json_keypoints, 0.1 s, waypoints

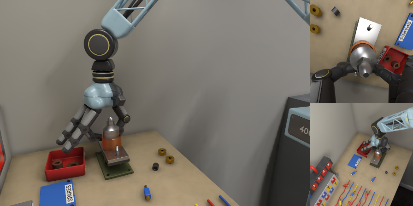R 649 -311 69, 3 2 -100, 92 39 3, 19, tips 0 -22 158, 30 124 158, 0 20 160, -30 123 159. Camera 666 325 368, -25 -92 -29, -97 26 0
{"arm": {"points": [646.0, -312.9, 189.4, 631.4, -318.1, 68.8, 667.2, -303.0, 70.1], "thumb": [0.0, -22.4, 157.9], "index": [30.3, 123.6, 158.1], "middle": [0.0, 19.7, 160.1], "ring": [-30.3, 122.7, 158.8]}}

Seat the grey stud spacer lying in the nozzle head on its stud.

{"arm": {"points": [646.0, -312.3, 190.2, 634.8, -316.2, 69.8, 663.9, -303.9, 70.9], "thumb": [0.0, -17.4, 157.9], "index": [30.3, 125.4, 156.9], "middle": [0.0, 14.7, 160.1], "ring": [-30.3, 125.2, 156.5]}}
